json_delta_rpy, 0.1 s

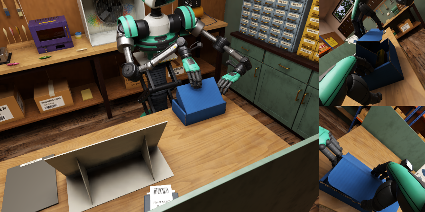R 527 7 962, 7 -1 -100, 100 -1 7, 74, tips 15 7 125, 21 96 126, 4 97 125, -13 95 121, -27 93 107. L 566 161 871, 12 -45 -89, -20 86 -47, 57, tips 15 -11 125, 21 -83 125, 4 -83 126, -13 -83 122, -28 -85 109. Base. Camera 1452 -563 1584, -76 29 -58, 40 92 -6

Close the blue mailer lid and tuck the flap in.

{"right": {"position": {"x": 1.2, "y": 0.0, "z": -0.3}, "rotation": {"roll": 0.2, "pitch": 0.4, "yaw": 0.0}, "grip": 0.74}, "left": {"grip": 0.44}}
